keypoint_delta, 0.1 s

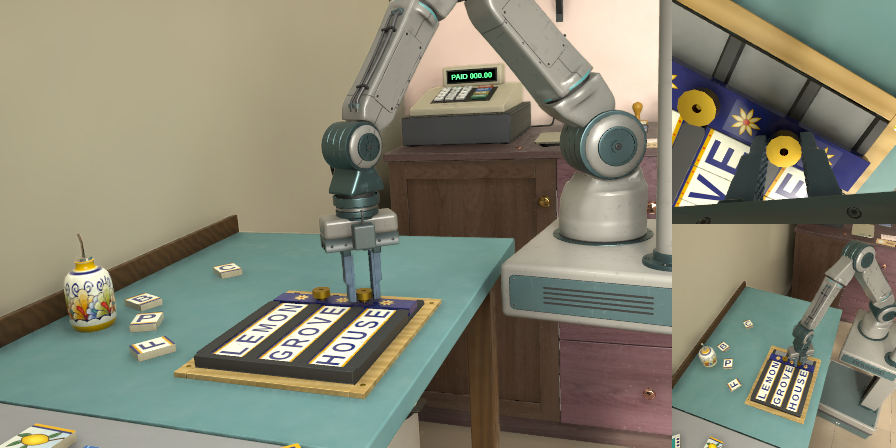R 13 357 1083, 0 100 0, 98 0 18, 26. Base. Camera 398, -2 22 97, 100 8 0

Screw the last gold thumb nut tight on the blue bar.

R500500501525500507475500492 B500500500
